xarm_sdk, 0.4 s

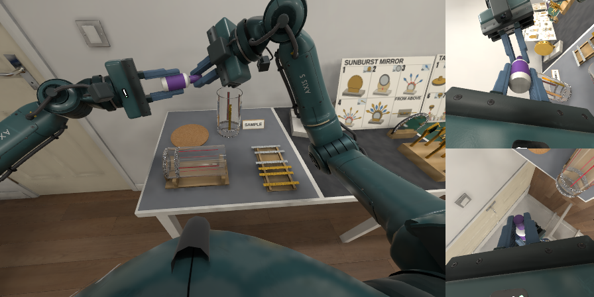R 500 -7 315, 40 71 -58, -67 -19 -71, 16. L 487 44 314, 29 -96 -1, -18 -5 -98, 31. Base. Head -8 45. Camera 110 -11 464, 70 -10 -71, -14 -99 0
right.set_servo_cartesian([500.5, -6.8, 315.1, -128.9, 23.7, -47.6])
right.set_gripper_position(123)
left.set_servo_cartesian([487.1, 44.3, 314.4, -90.3, -10.5, -163.1])
left.set_gripper_position(237)
base.move(0.0, 0.0, 0.0)
head.move(-8.1, 45.2)

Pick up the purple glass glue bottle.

right.set_servo_cartesian([499.8, -7.0, 315.3, -123.8, 21.3, -45.7])
right.set_gripper_position(1)
left.set_servo_cartesian([487.2, 45.3, 315.3, -90.6, -43.7, -162.5])
left.set_gripper_position(3)
head.move(-8.0, 45.1)
